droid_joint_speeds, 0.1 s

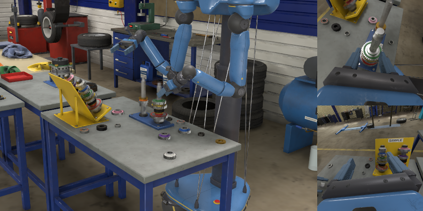R joints 49 3 141 61 -92 148, 459 -356 394, 91 28 -31, 30 -95 0, 94. L joints -16 -8 127 41 -90 128, 386 -25 196, 17 -73 -66, -98 -20 -3, 55. Torso joints 704. Base. Camera 1770 1694 815, -59 -75 -30, -79 62 1

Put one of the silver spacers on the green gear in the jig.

[0.01, 0.00, 0.01, 0.01, 0.00, 0.00, 0.00, 0.25, 0.36, -0.46, 0.22, -0.11, -0.49, 0.42, 0.000, 0.000, 0.000, 0.00]
